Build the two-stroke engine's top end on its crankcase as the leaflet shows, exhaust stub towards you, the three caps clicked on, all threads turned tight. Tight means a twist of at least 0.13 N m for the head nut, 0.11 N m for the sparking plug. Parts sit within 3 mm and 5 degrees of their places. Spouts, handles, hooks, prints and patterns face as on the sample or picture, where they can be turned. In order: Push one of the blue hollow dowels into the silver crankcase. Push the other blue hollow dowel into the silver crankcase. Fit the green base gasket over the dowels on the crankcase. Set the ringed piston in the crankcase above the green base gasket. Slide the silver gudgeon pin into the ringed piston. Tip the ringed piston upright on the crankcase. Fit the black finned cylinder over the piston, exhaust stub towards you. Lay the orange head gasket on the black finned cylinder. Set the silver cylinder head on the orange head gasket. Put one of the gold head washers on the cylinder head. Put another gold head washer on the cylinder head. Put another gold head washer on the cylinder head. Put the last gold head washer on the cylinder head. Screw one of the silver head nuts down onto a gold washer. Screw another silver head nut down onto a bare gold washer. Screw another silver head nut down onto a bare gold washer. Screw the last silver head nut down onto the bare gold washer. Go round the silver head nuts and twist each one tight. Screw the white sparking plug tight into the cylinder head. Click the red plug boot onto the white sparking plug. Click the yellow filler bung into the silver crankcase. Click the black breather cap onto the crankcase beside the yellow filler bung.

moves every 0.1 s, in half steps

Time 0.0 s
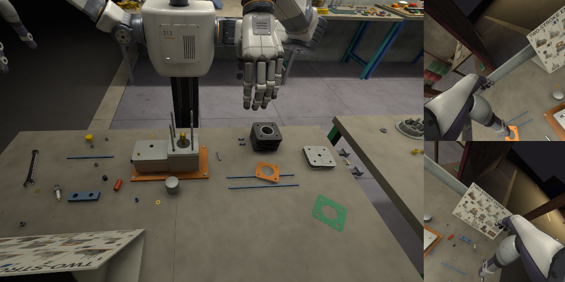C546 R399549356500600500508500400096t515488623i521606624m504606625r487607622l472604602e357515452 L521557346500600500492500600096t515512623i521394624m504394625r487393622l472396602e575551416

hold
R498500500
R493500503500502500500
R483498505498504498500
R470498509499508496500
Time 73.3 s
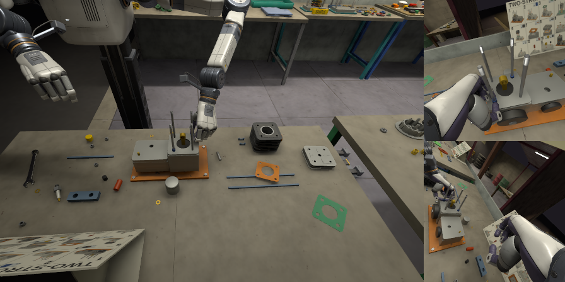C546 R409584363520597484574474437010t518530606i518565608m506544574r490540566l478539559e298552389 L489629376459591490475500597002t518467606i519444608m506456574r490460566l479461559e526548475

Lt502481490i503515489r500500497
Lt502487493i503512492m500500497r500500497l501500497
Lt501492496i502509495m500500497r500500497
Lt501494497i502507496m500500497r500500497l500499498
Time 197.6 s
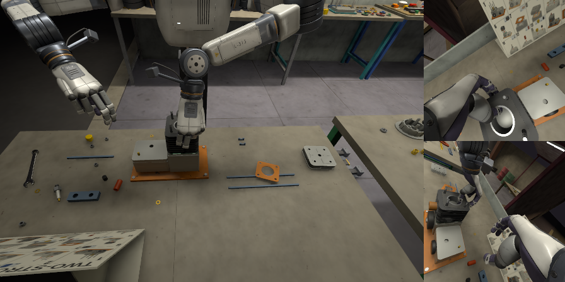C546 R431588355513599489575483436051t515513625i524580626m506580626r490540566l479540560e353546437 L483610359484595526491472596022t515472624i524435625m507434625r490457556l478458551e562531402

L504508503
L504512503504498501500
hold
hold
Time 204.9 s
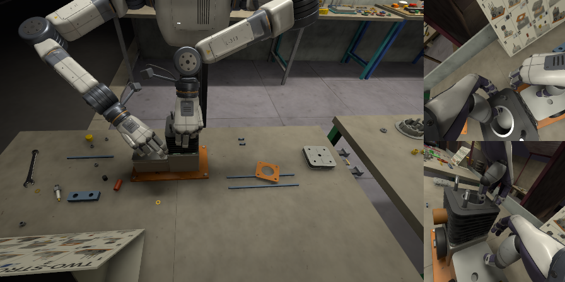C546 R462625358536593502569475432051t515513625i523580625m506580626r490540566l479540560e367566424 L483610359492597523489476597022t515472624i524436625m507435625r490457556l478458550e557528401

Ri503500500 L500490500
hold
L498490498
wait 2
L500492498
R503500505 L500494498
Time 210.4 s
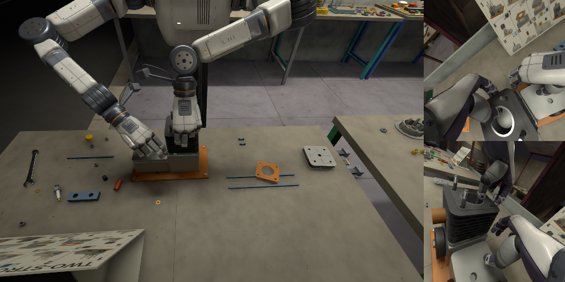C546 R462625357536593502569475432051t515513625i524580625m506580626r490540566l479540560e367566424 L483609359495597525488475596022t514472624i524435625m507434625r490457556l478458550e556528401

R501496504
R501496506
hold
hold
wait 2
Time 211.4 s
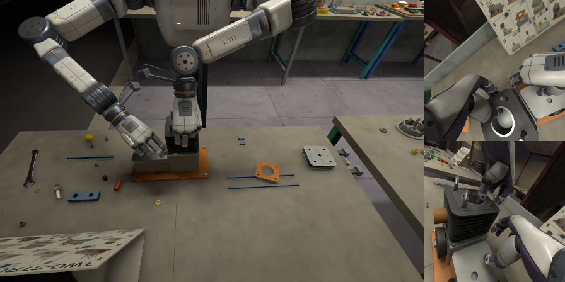C546 R461625358536593502569475432052t515513625i524581626m506580626r490540566l479540560e366566424 L483609359494596526489473596023t514473624i524436625m507435625r490457556l478458550e556528401

Ri501498500 L501482496
hold
hold
R497500493500492502500i501499499e505496493
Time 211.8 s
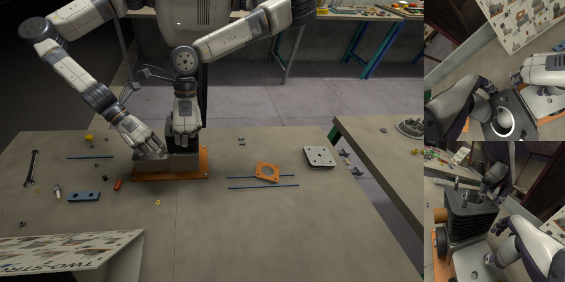C546 R461625358536593502569475432051t515513625i524579626m506580626r490540566l479540560e366566424 L483609359495596526489473596023t514473624i524436625m507435625r490457556l478458550e555528401

R495502483500484502500e513498484
R504502476500476500500
R518500481500470500500i499501500
R527500489500466500500
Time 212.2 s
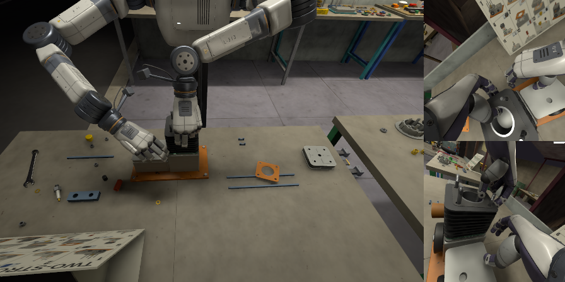C546 R462625354535593508579476444051t515513625i524579625m506580626r490540566l479540560e371568420 L483609359495596526489473596023t514473624i524436625m507435625r490457556l478458550e555528401

R529500495500468500500
R522500502498476500500
R513498506498484500500
R504498509
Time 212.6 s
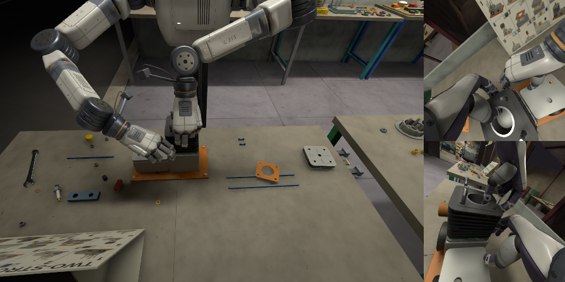C546 R467625354533593514588475459051t515513625i523579625m506580626r490540566l479540560e377572416 L483609359495596526489473596023t514473624i524436625m507435625r490457556l478458550e555528401

R501498508
hold
R497500506
hold
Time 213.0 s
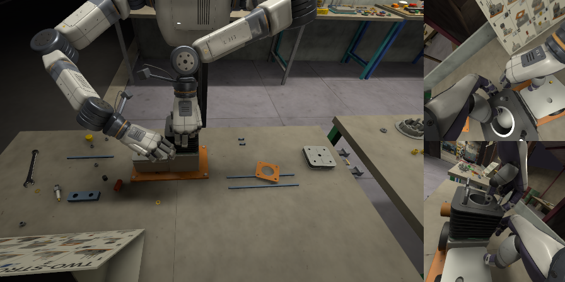C546 R467625355533593514588475460052t515513625i523580625m506580626r490540566l479540560e377572416 L483609359495596526489473596023t514473624i524436625m507435625r490457556l478458550e555528401

R499498504
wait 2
R499498504
Ri501498501
R499498506
hold
Ri501497500
Ri501497499
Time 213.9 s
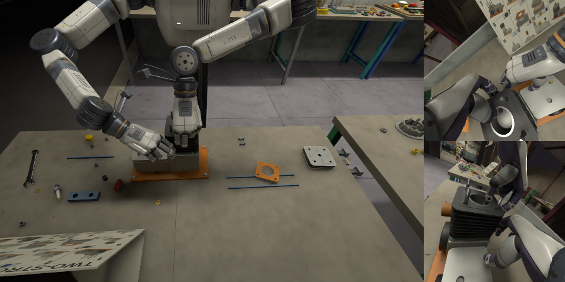C546 R467625355533593514588475460052t515513625i523581626m506580626r490540566l479540560e376572416 L483609359495596526489473596022t514473624i524436625m507435625r490457556l478458550e555528401

hold
hold
L503482496502496502500
Ri501497500 L503482496501494504500
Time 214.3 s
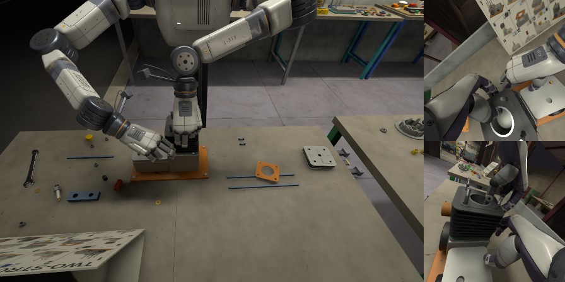C546 R467625355533593514588475460052t515513625i523581625m506580626r490540566l479540560e376572416 L483609359494596527488473596022t514473624i524436625m507435625r490457556l478458550e556528401

R501498506 L503482496501494504500
R501500508 L503482496501494504500
Ri502496500
hold
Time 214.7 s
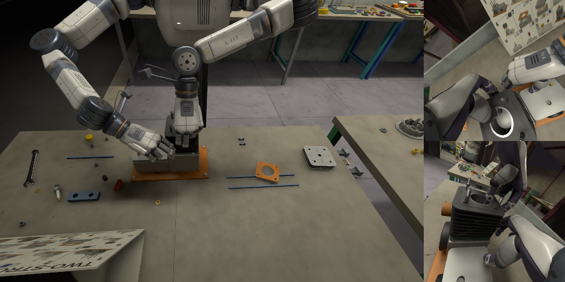C546 R467625355533593514588475459052t515513625i524580625m506580626r490540566l479540560e376572417 L483609359491596526486473595022t513473624i524436625m507434625r490457556l478458550e557528401

hold
L502480498
L502480500
L502480502
R501498508i501496499
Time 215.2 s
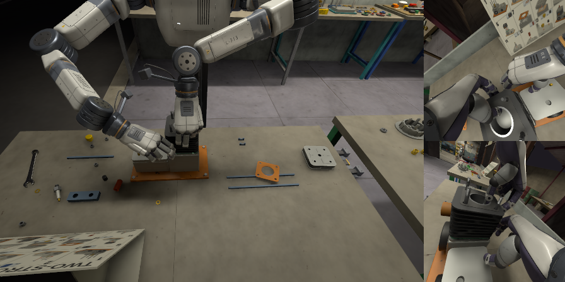C546 R467625355533593514588475459052t515513625i524580626m506580626r490540566l479540560e376572417 L483609359491596526485473595022t513473624i524436625m507434625r490457556l478458550e557528401

hold
L502482502
Ri500496500
hold
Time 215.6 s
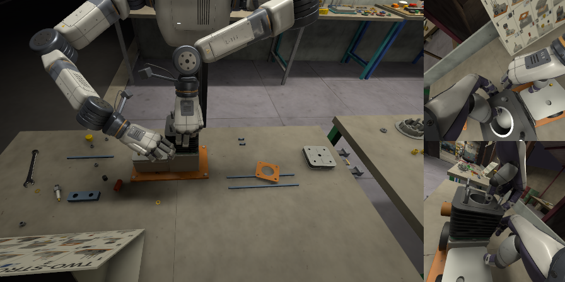C546 R467625355533593514588475459052t515513625i524580625m506580626r490540566l479540560e376572417 L483609359490596526485473595022t513473624i524436625m507434625r490457556l478458550e557528401

hold
hold
Ri501495500 L502486502
hold
L502488502
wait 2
R501502506 L502490502
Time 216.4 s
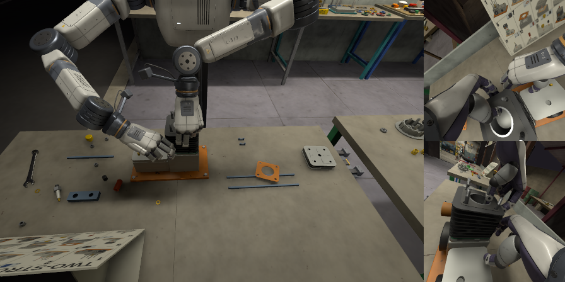C546 R467625355533593514588475459051t515513625i524580625m506580626r490540566l479540560e376572417 L483609359490596526485473595022t513473624i524436625m507434625r490457556l478458550e557528401

hold
R501502506 L500492502
L500494502
R501504506i500496500
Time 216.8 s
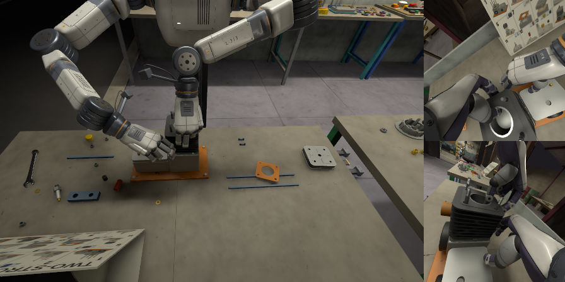C546 R467625355533593514588475460051t515513625i524579625m506580626r490540566l479540560e376572416 L483609359490596526485473595022t513473624i524436625m507434625r490457556l478458550e557528401

R501504506 L502494502
hold
hold
Ri501497500
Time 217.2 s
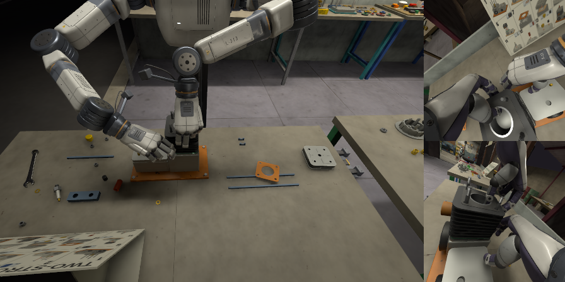C546 R467626355533593514588475460051t515513625i523579625m506580626r490540566l479540560e376572416 L483609359490596526485473595022t513473624i524436625m507434625r490457556l478458550e557529401

L501492504
R501502504
hold
L502492502502500498500
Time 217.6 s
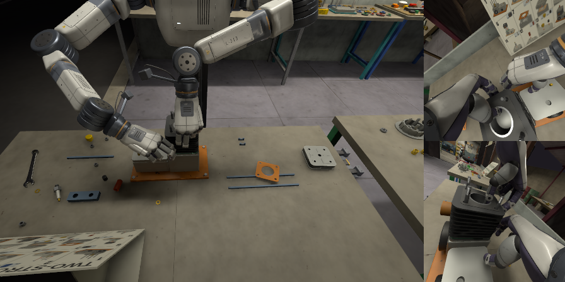C546 R467626355533593514588475460051t515513625i524579625m506580626r490540566l479540560e377572416 L483609359490596526485473595022t513472624i524436625m507434625r490457556l478458550e557528401

Ri500498500
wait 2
R501500504
Ri501498500
hold
R502500502i501499500
hold
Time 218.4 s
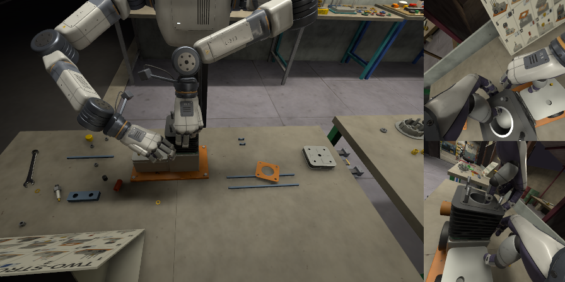C546 R467626355533593514588475460051t515513625i524579626m506580626r490540566l479540560e377572416 L483609359491596526485473595022t513473624i524436625m507434625r490457556l478458550e556528401

hold
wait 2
R502500502 L500490500
hold
Ri500500499
